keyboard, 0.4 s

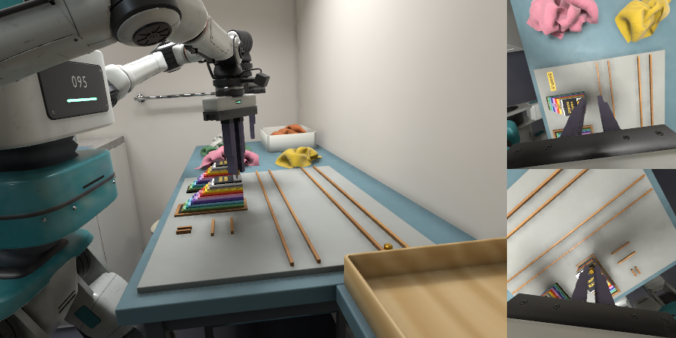R -52 181 704, 0 100 0, -63 0 -77, 13. L -33 136 918, 0 100 0, 100 0 9, 30. Base. Camera 294, -2 26 97, 100 7 0

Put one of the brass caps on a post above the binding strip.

R> f5 z10
